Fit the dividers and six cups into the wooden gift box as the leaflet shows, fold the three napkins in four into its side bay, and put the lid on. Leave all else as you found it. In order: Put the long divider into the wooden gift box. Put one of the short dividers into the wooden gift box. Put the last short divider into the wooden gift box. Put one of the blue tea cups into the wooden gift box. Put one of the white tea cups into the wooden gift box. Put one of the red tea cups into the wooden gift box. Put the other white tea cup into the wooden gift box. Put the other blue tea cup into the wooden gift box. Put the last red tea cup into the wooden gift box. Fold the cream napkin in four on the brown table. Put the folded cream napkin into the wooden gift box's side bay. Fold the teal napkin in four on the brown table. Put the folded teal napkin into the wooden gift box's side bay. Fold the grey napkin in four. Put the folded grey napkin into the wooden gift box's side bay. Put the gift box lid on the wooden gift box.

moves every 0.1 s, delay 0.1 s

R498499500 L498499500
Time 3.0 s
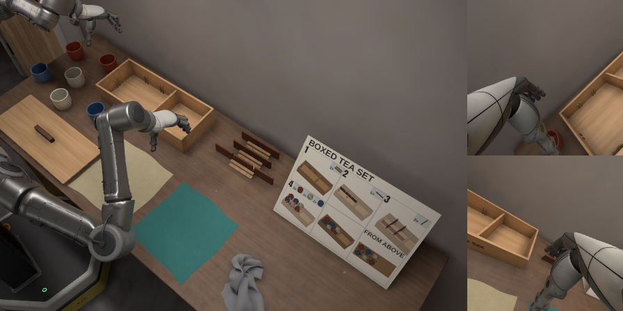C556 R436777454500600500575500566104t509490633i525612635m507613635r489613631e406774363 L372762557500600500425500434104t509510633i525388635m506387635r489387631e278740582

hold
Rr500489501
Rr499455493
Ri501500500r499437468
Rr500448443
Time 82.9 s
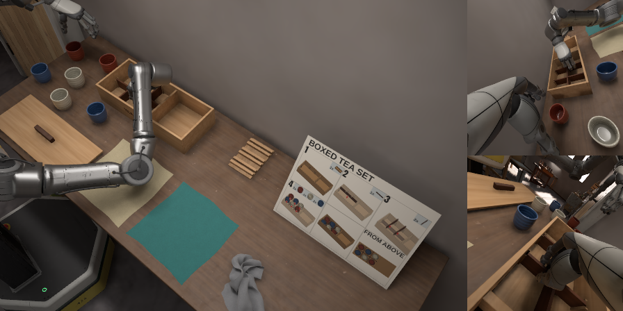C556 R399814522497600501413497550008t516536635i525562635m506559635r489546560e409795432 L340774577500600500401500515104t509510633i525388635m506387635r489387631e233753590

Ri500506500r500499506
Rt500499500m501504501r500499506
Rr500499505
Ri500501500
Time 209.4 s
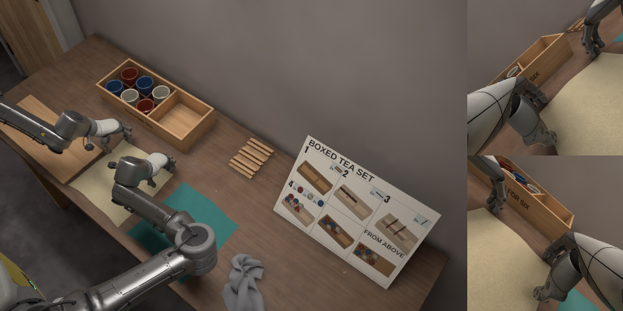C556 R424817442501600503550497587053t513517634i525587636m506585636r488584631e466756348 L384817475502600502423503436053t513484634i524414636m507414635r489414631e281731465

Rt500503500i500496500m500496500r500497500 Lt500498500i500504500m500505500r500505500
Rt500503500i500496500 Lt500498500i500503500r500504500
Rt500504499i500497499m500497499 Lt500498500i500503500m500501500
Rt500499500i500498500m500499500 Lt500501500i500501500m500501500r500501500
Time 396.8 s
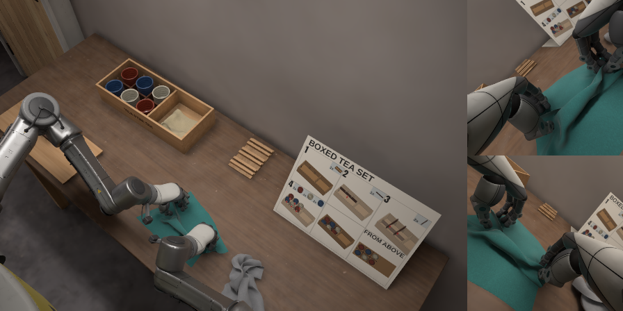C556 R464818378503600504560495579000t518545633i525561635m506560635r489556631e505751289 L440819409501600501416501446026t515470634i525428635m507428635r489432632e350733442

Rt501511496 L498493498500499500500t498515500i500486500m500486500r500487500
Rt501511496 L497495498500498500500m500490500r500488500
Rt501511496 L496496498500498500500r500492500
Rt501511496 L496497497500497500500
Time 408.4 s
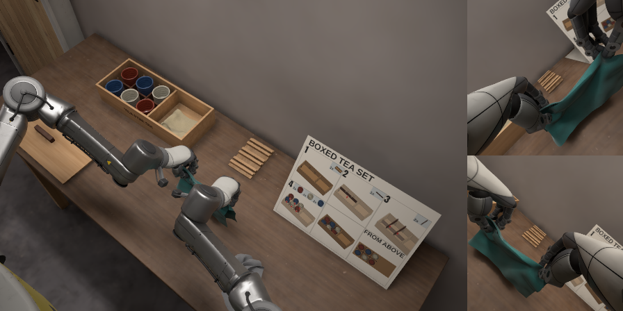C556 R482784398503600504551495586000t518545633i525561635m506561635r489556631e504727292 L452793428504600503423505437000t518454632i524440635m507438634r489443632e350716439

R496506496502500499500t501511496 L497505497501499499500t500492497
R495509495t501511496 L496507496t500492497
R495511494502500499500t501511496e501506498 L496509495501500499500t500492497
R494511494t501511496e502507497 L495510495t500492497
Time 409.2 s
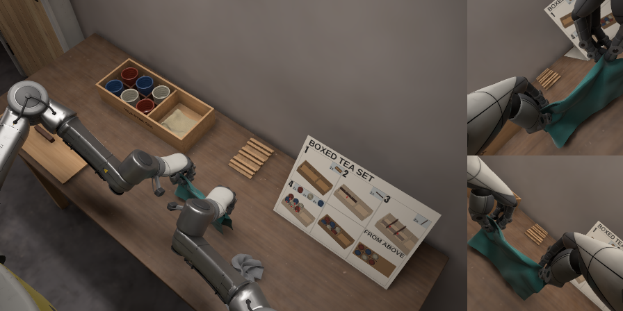C556 R478792394505599509551490586000t518545633i525561635m506561635r489556631e506734289 L449800424507600506424509436000t518454632i524440635m507438634r489443632e349723441

R491507490503500499500t501511496 L492506492502500498500t500492497
R491508490503500499500t501511496 L492506491502501498500t500492497
R492508490503500498500t501511496 L492505492502500498500t500492497e500507501
R492509490503500498500t501511496 L493505491502500497500t500492497e500506501
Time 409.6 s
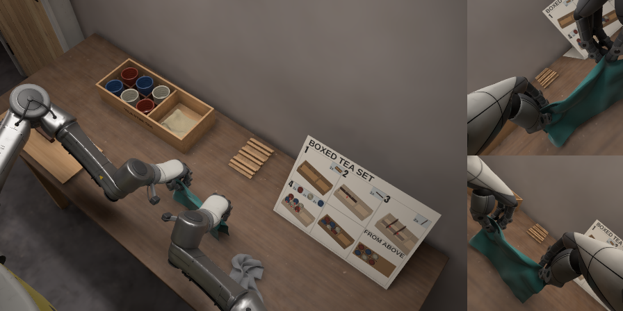C556 R475796390508599514551484585000t518545633i525561635m506561635r489556631e506739286 L446803421510599509424514437000t518454632i524440635m507438634r489443632e348726442

R492509491503500498500t501511496 L493506491502500497500t500492497
R492509491503500498500t501511496 L492507491502500498500t500492497
R492509491502500498500t501511496 L492506492502500498500t500492497
R492509492503500499500t501511496 L492506491502500497500t500492497
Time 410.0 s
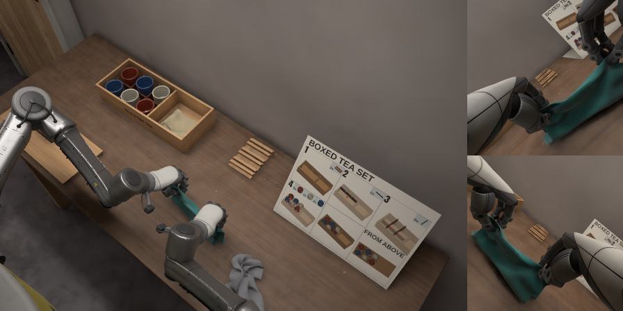C556 R472800386511598518550479584000t518545633i525561635m506561635r489556631e506745284 L443806418514598512424518437000t518454632i524440635m507438634r489443632e347730442

R492510492503500499500t501511496 L492507491503500497500t500492497
R492510491503500498500t501511496 L493507492503500497500t500492497
R492510491503499498500t501511496 L493507491502500497500t500492497
R492510491503500498500t501511496e499512497 L492507491502500497500t500492497
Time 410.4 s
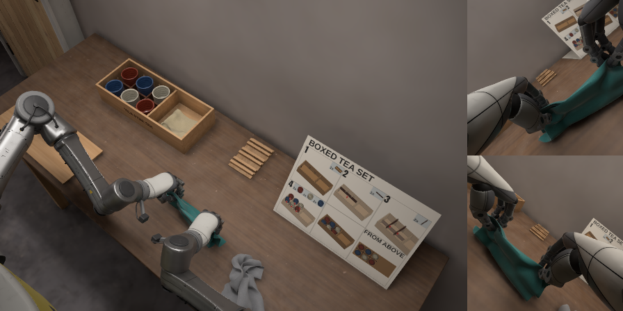C556 R469804383513597523549474583000t518545633i525561635m506561635r489556631e506751282 L441809414519597516425524438000t518454632i524440635m507438634r489443632e347735443

R493510491503500498500t501511496e498512498 L492507492503500497500t500492497
R492510492503500498500t501511496e499513497 L492507492503500497500t500492497
R492509492503500498500t501511496 L492507492503500497500t500492497
R492509491503500498500t501511496 L493507492503500497500t500492497
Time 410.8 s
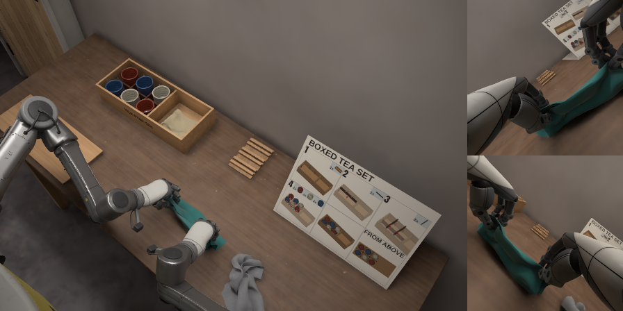C556 R466809379516595528548468581000t518545633i525561635m506561635r489556631e505756281 L437812411524595520427531439000t518454632i524440635m507438634r489443632e347741443

R492510491503500498500t501511496 L493507491502500497500t500492497e502512499
R493510491503500498500t501511496 L492507491502500496500t500492497e501512499
R493510491503500499500t501511496 L492506492503500497500t500492497e501513499
R492510492503500499500t501511496 L492507492503500497500t500492497e503513498
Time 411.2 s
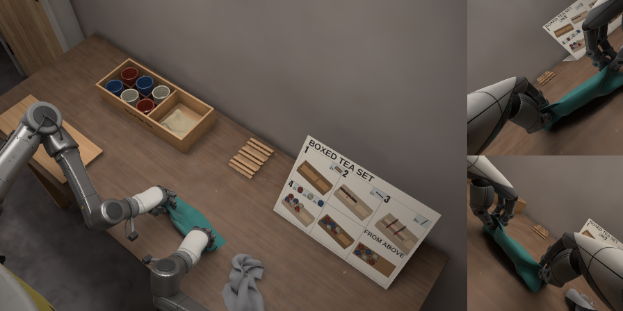C556 R463813376519593532547463580000t518545633i525561635m506560635r489556631e504763278 L435815408528593523428536440000t518454632i524440635m507438634r489443632e347747443

R492509492503500498500t501511496 L493506492502500497500t500492497
R493507492503500498500t501511496 L494505492502500498500t500492497
R494506494t501511496 L495504494502500498500t500492497
R496504496501500499500t501511496 L496502496t500492497
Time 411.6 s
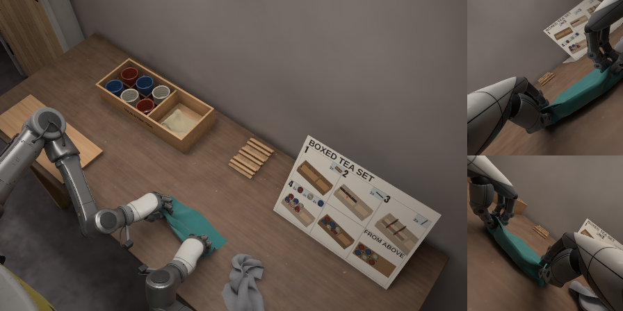C556 R461817373521591536547459578000t518545633i525561635m506561635r489556631e503769277 L432818405532591526430541442000t518454632i524440635m507438634r489443632e348751442

R498502498t501511496 L497501498t500492497
Rt501511496 Lt500492497
R499499499t501511496 Lt500492497
Rt501511496 Lt500492497
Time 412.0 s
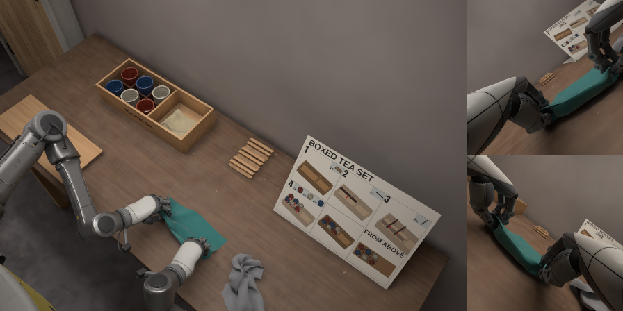C556 R460818372521591536546458578000t518545633i525561635m506561635r489556631e503770276 L432818404532591527430542442000t518454632i524440635m507438634r489443632e348752442

Rt501510496 Lt500493497
Rt500505498i499496498m500499499r500503500 Lt499497499i500502499m500501500r500497500
Rt499495500i500503500m500504500r500509500 Lt498506501i500496500m500496501r500492500
Rt498488501i500507500m500508500r500512500 Lt498512502i500492501m500494501r500491499
Rt498487502i500508501r500510500 Lt498513502i500492501m500494501r500491500
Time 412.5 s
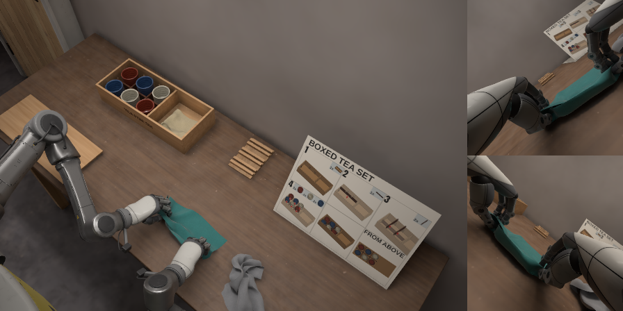C556 R460818372521591536546458578007t517541633i525563635m506564635r489564631e503770276 L432818404532591527430542442008t517460633i524436635m507435635r489436631e348752442

hold
Lt499503500
hold
L499499499
R498499499 L498498498
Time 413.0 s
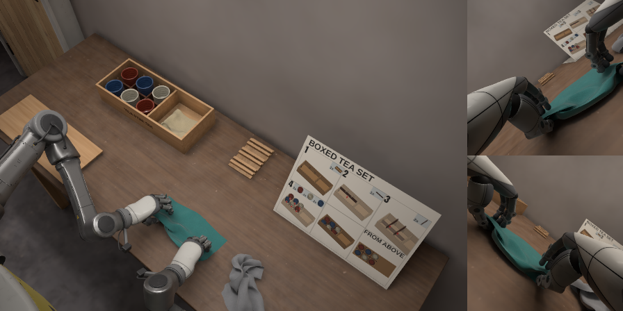C556 R460818372521591536546458578020t515532635i525569636m506569635r489569631e503770276 L432818404532591527430542442020t516467634i524431635m507432636r489431631e348752442

R497498498r500501500 L497498497t500502501i500498500m500498500r500498500
R497497497t500497499i500504499m500504500r500504500 L497498497t499506501i500495500m500494500r500494500
R497497497t499494499i500507499m500507500r500507500 L497498497t499506500i500494500m500493500r500493500
R497498497i500506500 L497498497
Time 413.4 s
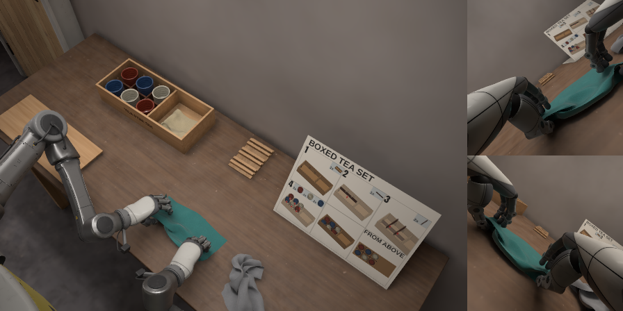C556 R459817371521591536546458578029t515528634i525574635m506574635r489574631e503770276 L431817403532591527430542442031t515473634i524426635m507425636r489425631e348752442

R497498497 L497498497r500498500
R497498496 L497498497
R497498496 L497498497
R497498497 L497498497
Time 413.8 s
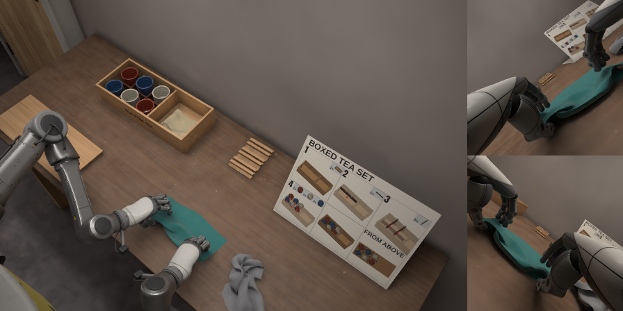C556 R458817370521591536546458578033t515526634i525575635m506575635r489576631e503770276 L430817402532591527430542442033t515474634i524425635m507424636r489424631e348753442

R496498497 L497498496
R496498496e500499501 L496499495
R495499495e500499501 L495499494
R493499492e499501500 L493499492
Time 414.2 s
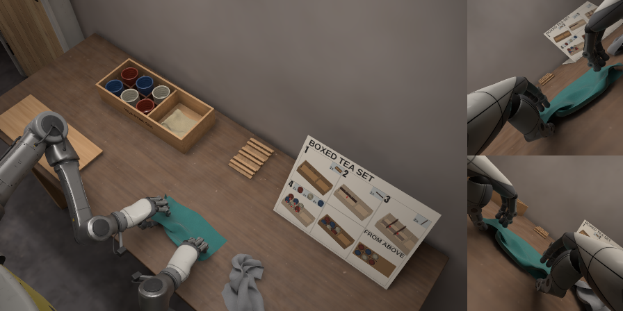C556 R457816369521591536546458578033t515526634i525575635m506575635r489576631e502770276 L428817400532591527430542442033t515474634i524425635m507424636r489424631e349754441

R489499491e498511496 L491499490
R484498493500498500500e483547481 L489498488e504504498
R489496492500499500500e463579461 L489498487e504504498
R498496492500501500500e455578460 L491495489499500501500e502500499
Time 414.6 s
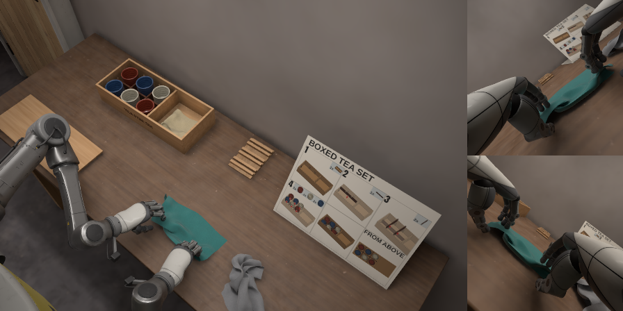C556 R452815365520591536545459579033t515526634i525575635m506576635r489576631e495789268 L424816395532591527430542442033t515474634i524425635m507424636r489424631e350756441

R502498494e456560471 L493493492498501502500
R502499498500501499500e471536485 L496495496499501502500
hold
hold
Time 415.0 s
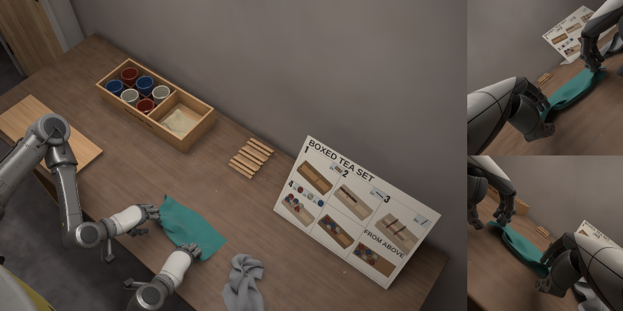C556 R453815364521591535546459579033t515526634i525575635m506576635r489576631e483805260 L422814393531592525429540442033t515474634i524425635m507424636r489424631e350754441

hold
L499499499
hold
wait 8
R488492508500497500500t499497500i500503500m500503500r500503500e457544505 L499497500499500501500t500503500i500497500m500498500r500498500
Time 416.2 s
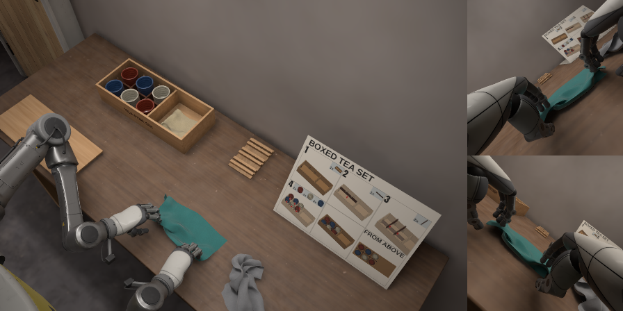C556 R453815364521591535546459579033t515526634i525575635m506576635r489576631e482805260 L423815393531592525429539442033t515474634i524425635m507424636r489424631e350755441

R492490507499497501500t499494500i500506500m500507500r500506500e411577503 L500494500t499506500i500494500m500494500r500494500
R501502499499500499500t498491500i500509500m500509500r500509500 L500501499500500500500t499509500i500491500m500491500r500491500
R503500499500500499500t498490500i500510500m500510500r500510500 L500502498t498511500i500490500m500490500r500490500
Lt499508500r500493500
